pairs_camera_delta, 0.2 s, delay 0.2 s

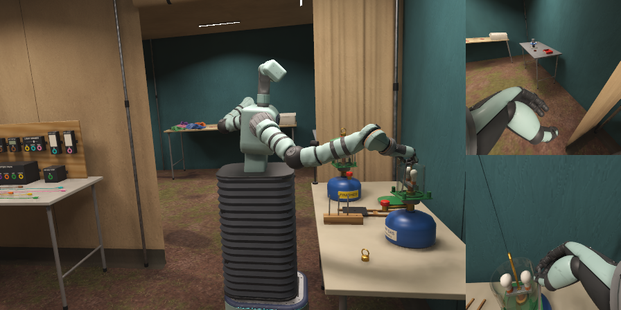R 631 23 1306, 42 51 75, 86 3 -51, 1, tips 13 33 104, 18 48 104, 3 46 102. L 253 -226 2480, 64 74 -18, -27 1 -96, 30, tips 13 -18 104, 18 -61 105, 3 -60 105. Base. Camera 638, -7 -98 -18

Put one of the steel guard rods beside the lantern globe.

R: position x=+10 y=+0 z=+1 rotation rx=+0.0 ry=+0.1 rz=+0.0 grip=-1 thumb thumb_x=+0 thumb_y=+2 thumb_z=-1 index index_x=+0 index_y=-1 index_z=+0 middle middle_x=+0 middle_y=-1 middle_z=+0 | L: position x=+0 y=+0 z=+0 grip=+1 thumb thumb_x=+0 thumb_y=+0 thumb_z=+0 index index_x=+0 index_y=+0 index_z=+0 middle middle_x=+0 middle_y=-1 middle_z=+0 | base forward=+0 left=+0 turn_left=+0.0
